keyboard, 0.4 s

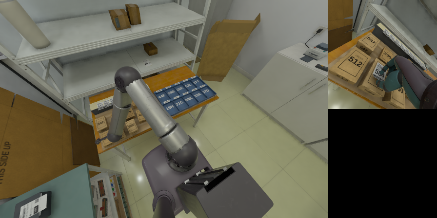R -349 787 321, -3 100 6, -49 -7 87, 10, tips 16 28 125, 16 62 125, 7 44 74, -9 40 66, -21 39 59. Base. Camera 1620, 0 83 56, 100 0 0

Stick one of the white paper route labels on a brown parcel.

> x6 thumb -1 2 -1 index 2 0 0
